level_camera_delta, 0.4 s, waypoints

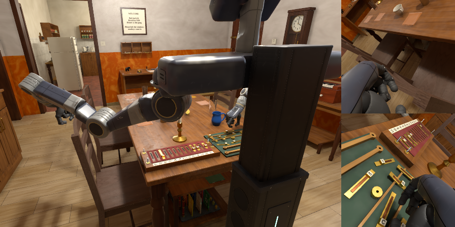R 402 548 1145, -1 100 -1, -86 -1 -51, 13, tips 17 27 106, 17 67 108, 7 43 74, -10 40 66, -21 39 60. L -486 361 827, 1 100 0, -16 0 -99, 13, tips 17 -27 107, 17 -67 108, 6 -43 74, -10 -40 66, -21 -39 60. Base. Camera 1375, -1 36 93, 100 1 0

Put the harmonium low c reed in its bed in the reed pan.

R506525506501504499501t500500501i500500500m500500500r500500499l500500500 L500500500500500500501t500500500i499500500m500500500l500500500
